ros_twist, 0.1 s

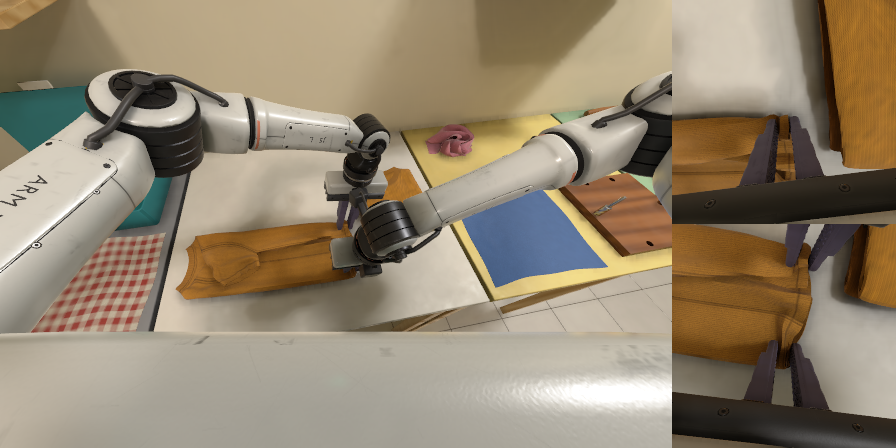R 345 -38 817, 19 12 -97, 17 -98 -9, 18. L 466 -24 816, -7 13 -99, 17 -98 -14, 17. Base. Head 0 57. Camera 139 0 1323, 54 0 -84, 0 -100 0

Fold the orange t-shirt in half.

right_twist: {linear: {x: 0.000, y: 0.007, z: -0.005}, angular: {x: 0.00, y: 0.00, z: 0.00}}
right_gripper: {position: 0.017}
left_twist: {linear: {x: 0.000, y: 0.000, z: 0.000}, angular: {x: 0.00, y: 0.00, z: 0.00}}
left_gripper: {position: 0.017}
cmd_vel: {linear: {x: 0.000, y: 0.000}, angular: {z: 0.00}}
head: {pan: 0.00, tilt: 0.00}
